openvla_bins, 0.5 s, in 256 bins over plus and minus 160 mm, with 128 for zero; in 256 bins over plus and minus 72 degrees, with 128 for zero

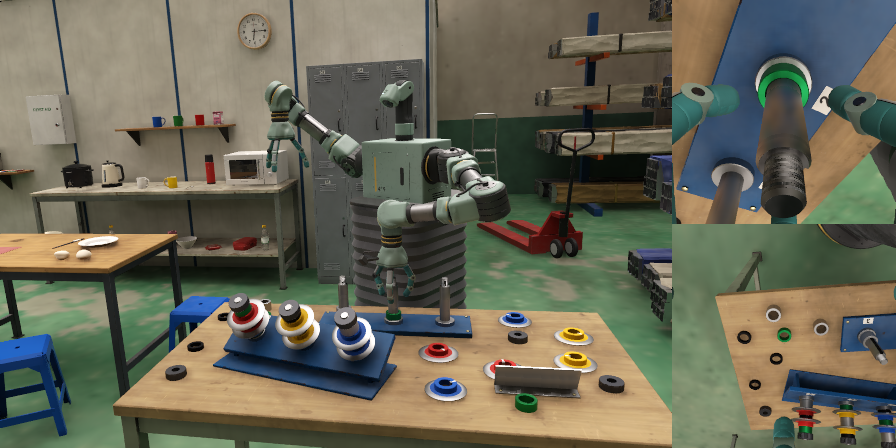R -182 -202 1818, 5 98 22, 70 12 -70, 142, tips 0 -82 147, 71 41 147, -71 41 147. L 168 207 1556, 4 98 22, -72 -12 69, 65, tips 0 40 146, 35 -21 146, -35 -20 146. Base. Camera 647, -5 -98 -21

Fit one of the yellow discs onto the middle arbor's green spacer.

128 128 128 128 128 128 255 128 128 128 128 128 128 128 128 128 150 79 100 127 120 127 118 128 128 128 128 128 128 128 128 128 128 128 128
